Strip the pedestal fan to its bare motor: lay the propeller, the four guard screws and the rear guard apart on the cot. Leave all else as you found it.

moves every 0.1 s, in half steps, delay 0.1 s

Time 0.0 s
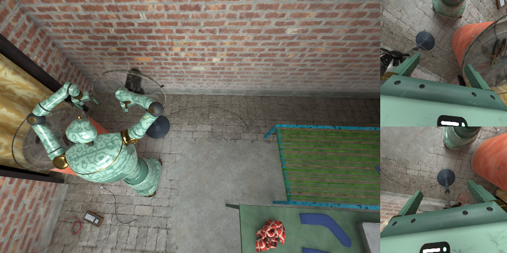C566 R377789410500600499407499464110e440726375 L296772412501600501407501464110e244732364

hold
B499503494
B497509479
B494517462
B493523451
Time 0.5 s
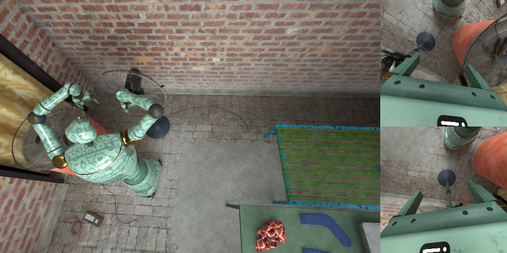C566 R380789405500600499405499469110e440726366 L299772412501600500405501469110e244732367

B493523450
B494518460
B496510477
R505502504 L505500504
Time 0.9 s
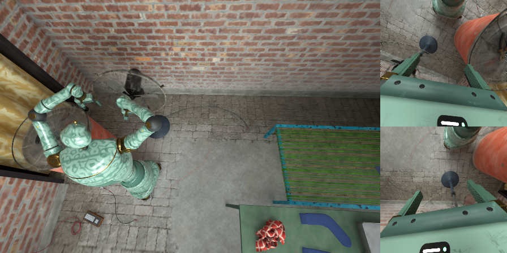C566 R382789393500600499402500481110e439727349 L304772410501600501402501481110e244732372

L503500502
hold
hold
hold
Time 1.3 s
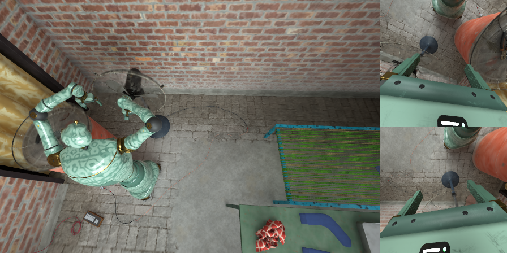C566 R383789394500600499402499480110e439727349 L304772410501600500402501481110e245732372

hold
hold
L470508493500484500460
L441516486500468500460
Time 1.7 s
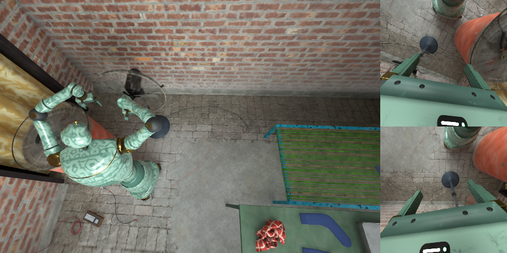C566 R383789394499600499402499480110e439727349 L302773410501600501403501476093e242733371

L430520484500464500460
L430520484500464500500
L433520483500462500500
L432520485499462502500
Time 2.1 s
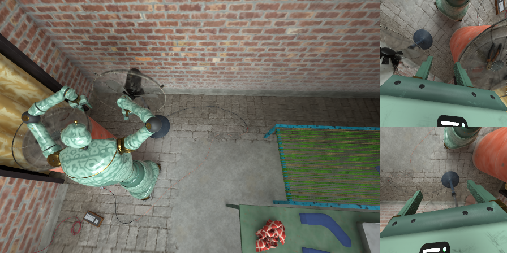C566 R383789394499600499402499480110e439727349 L287777407501600501413502450053e227736367

L432520485499464502500
L432520485498464499500
L432520485500462500500
L432520485499462502500
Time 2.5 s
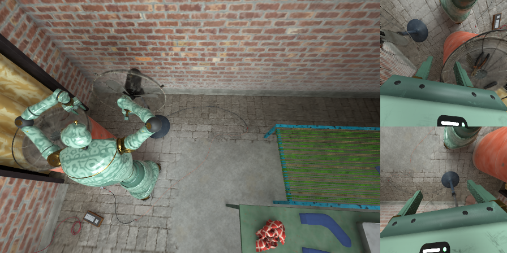C566 R383789394499600499402499480110e439727349 L274782404501600501428502431053e218740362

L433518483499464502500
L433518483499464502500
L432520485500464500500
L432520485500464500500
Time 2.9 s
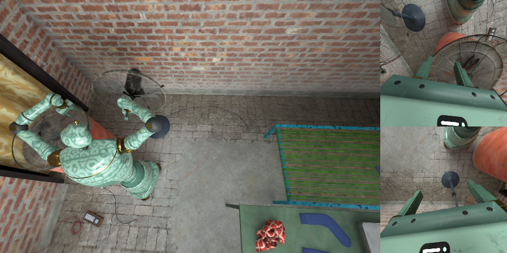C566 R383789394499600499402499480110e439727349 L257787401501600501453501412053e205745352

L432520485499464502500
L432518485499462502500
L433518486499462502500
L433520483500464500500
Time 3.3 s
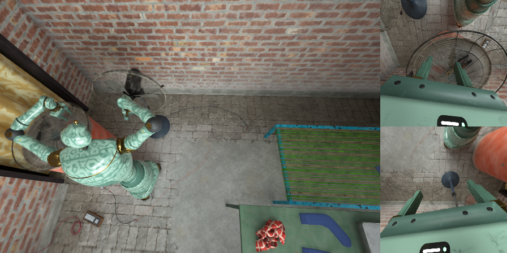C566 R383789394499600499402499480110e439727349 L244790398501600501476501403053e199749345

L433520483500464500500
L432520485499464502500
L433520486499464502500
L433520486499464502500
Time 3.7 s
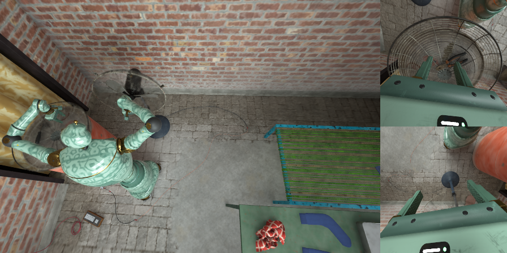C566 R383789394500600499402499480110e439727349 L227796394501600500507500400053e192756334

L432520485500462503500
L430520484502462501500
L432518485500464500500
L433518486499464502500
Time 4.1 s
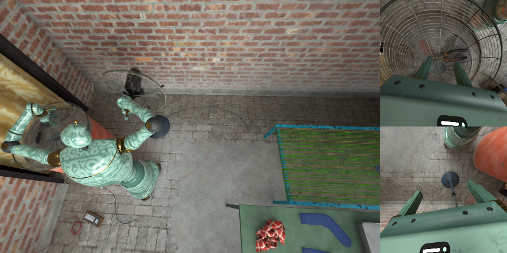C566 R383789394500600499402499480110e439727349 L214800392501600501532500405053e189760327

L433520486499464502500
L432520485500464503500
L433520483500462503500
L433520483500462500500
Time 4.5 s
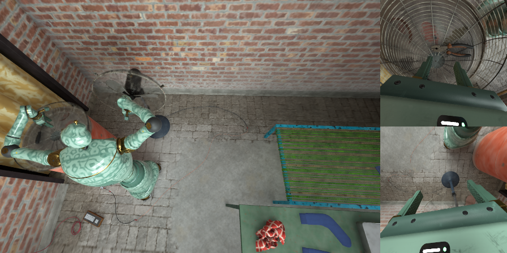C566 R383789394500600499402499480110e439727349 L198805388500600500560500420053e186766319

L433520486500464500500
L433520486499464502500
L432520485499464502500
L432520485500464503500
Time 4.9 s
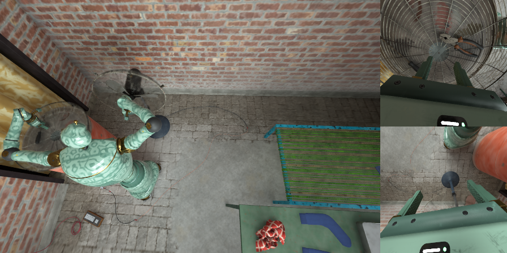C566 R383789394500600499402499480110e439727349 L183809385501600500579499439053e186770315

L432520485500462503500
L433520486500462500500
L433520486500464500500
L432520485500464503500
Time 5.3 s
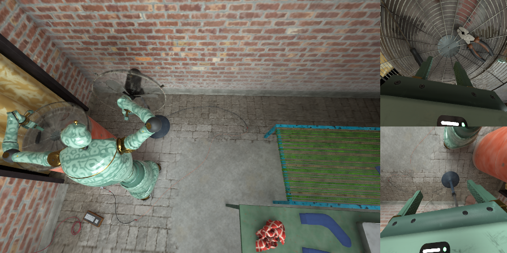C566 R383789394500600499402499480110e439727349 L168814382501600500593499464053e185772314

L432518485500464503500
L432518485500464503500
L433520486500464503500
L433520486499462502500
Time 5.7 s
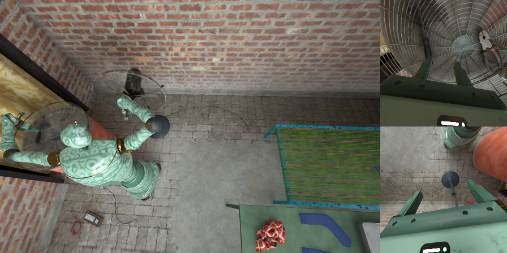C566 R383789394500600499402499480110e439727349 L153818379500600500600500491053e185772315

L433518486500462500500
L438518487502466501500
L461510492500480503500
L487502498
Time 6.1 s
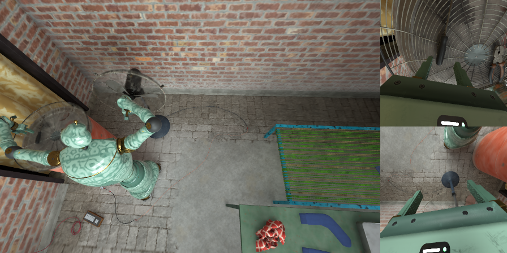C566 R383789394500600499402499480110e439727349 L141822376501600500599499514053e186772321

hold
hold
hold
hold
L500534500
